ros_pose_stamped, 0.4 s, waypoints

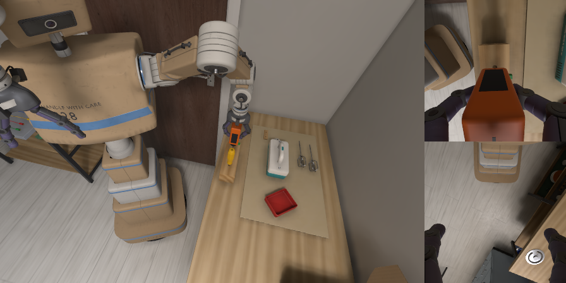R 284 -12 471, 0 0 -100, 0 100 0, 126, tips 0 -74 146, 0 74 147. L 136 537 188, 0 0 -100, 42 91 0, 35, tips 0 25 145, 0 -27 146. Base. Camera 650 305 838, -60 15 -78, 21 98 3
right_pose: {position: {x: 0.2843, y: -0.0116, z: 0.4713}, orientation: {x: -0.001, y: 1.000, z: 0.000, w: 0.002}}
right_gripper: {position: 0.1261}
right_thumb: {thumb_x: 0.0000, thumb_y: -0.0744, thumb_z: 0.1461}
right_index: {index_x: 0.0000, index_y: 0.0736, index_z: 0.1467}
left_pose: {position: {x: 0.1364, y: 0.5368, z: 0.1880}, orientation: {x: -0.217, y: -0.976, z: -0.001, w: 0.003}}
left_gripper: {position: 0.0354}
left_thumb: {thumb_x: 0.0000, thumb_y: 0.0254, thumb_z: 0.1452}
left_index: {index_x: 0.0000, index_y: -0.0266, index_z: 0.1457}
base: {forward: 0.0000, left: 0.0000, turn_left: 0.000}

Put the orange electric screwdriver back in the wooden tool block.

right_pose: {position: {x: 0.2842, y: -0.0114, z: 0.4711}, orientation: {x: -0.001, y: 1.000, z: 0.000, w: 0.002}}
left_pose: {position: {x: 0.1365, y: 0.5371, z: 0.1637}, orientation: {x: -0.217, y: -0.976, z: -0.001, w: 0.002}}
left_gripper: {position: 0.0206}
left_thumb: {thumb_x: 0.0000, thumb_y: 0.0014, thumb_z: 0.1357}
left_index: {index_x: 0.0000, index_y: 0.0078, index_z: 0.1311}
